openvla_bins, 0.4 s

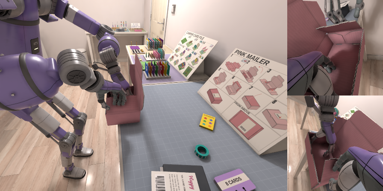R -128 41 512, -1 83 56, 56 -46 69, 26, tips 17 34 121, 20 71 125, 4 80 124, -12 87 121. L -130 20 694, -18 82 55, -80 -45 40, 77, tips 15 -1 124, 21 -93 125, 4 -91 124, -13 -94 122. Base. Camera 1214, 3 -83 -56

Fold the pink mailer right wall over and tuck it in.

136 134 146 146 103 84 128 128 122 130 129 131 128 128 126 129 128 123 128 128 128 128 128 128 128 228 128 128 128 128 128 128 128 128 128 128 128 128 128 128 128
